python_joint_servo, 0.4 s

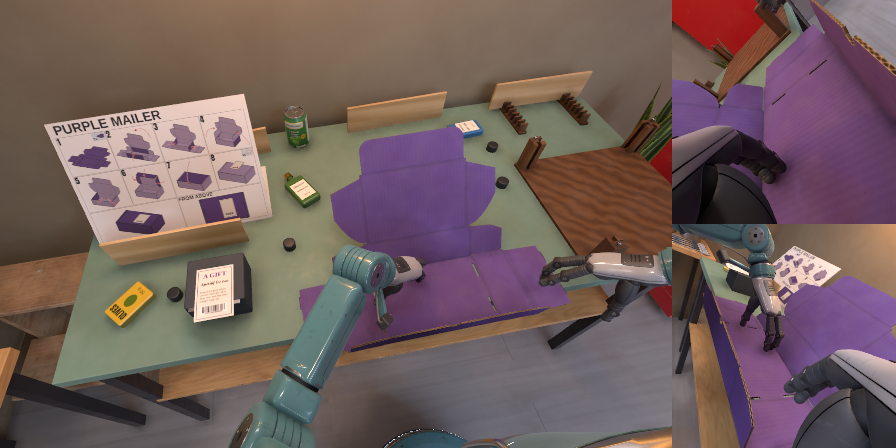R joints -10 45 3 122 77 -64 -25, 338 -238 895, -8 28 -96, 70 70 15, 96, tips 15 -12 123, 21 106 124, 4 106 125. L joints 29 20 -40 94 45 -64 -34, 455 60 816, 9 2 -100, -36 93 -1, 91, tips 15 6 125, 21 -100 125, 4 -100 125. Torso joints 347. Base. Camera 143 228 1517, 59 -8 -81, -18 -98 -4
right.servo_j([-0.178, 0.792, 0.051, 2.138, 1.348, -1.110, -0.435])
right.gripper.move(0.096)
right.move_thumb(0.015, -0.012, 0.123)
right.move_index(0.021, 0.106, 0.124)
right.move_middle(0.004, 0.106, 0.125)
left.servo_j([0.508, 0.343, -0.701, 1.635, 0.789, -1.123, -0.587])
left.gripper.move(0.091)
left.move_thumb(0.015, 0.006, 0.125)
left.move_index(0.021, -0.100, 0.125)
left.move_middle(0.004, -0.100, 0.125)
torso.move(0.347)
base.move(0.000, 0.000, 0.000)

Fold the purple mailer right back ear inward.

right.servo_j([0.012, 0.770, -0.027, 1.974, 1.298, -1.202, -0.169])
right.move_middle(0.003, 0.106, 0.125)
left.servo_j([0.510, 0.336, -0.714, 1.611, 0.782, -1.130, -0.592])
left.gripper.move(0.090)
left.move_thumb(0.015, 0.005, 0.125)
left.move_middle(0.005, -0.099, 0.126)
